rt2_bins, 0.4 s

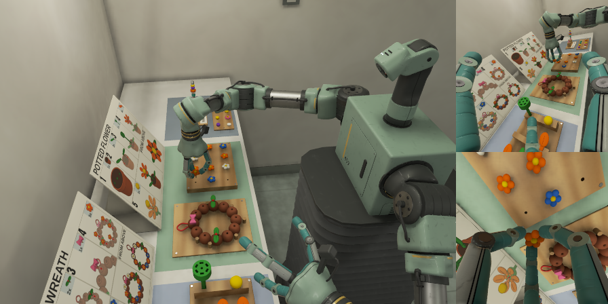R 562 -176 93, 0 0 -100, -49 87 0, 23, tips 0 -18 146, 17 10 146, -18 10 146. L 406 291 294, 52 -85 -7, -82 -52 23, 142, tips 0 82 147, 71 -41 147, -71 -41 147. Base. Camera 515 683 871, -6 -77 -63, -100 9 -1

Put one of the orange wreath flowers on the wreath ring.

0 123 155 129 129 128 187 240 128 128 128 128 128 128 128 128 128 128 128 128 128 128 128 0 128 128 128 128 128 128 128 128 128 128 128 128
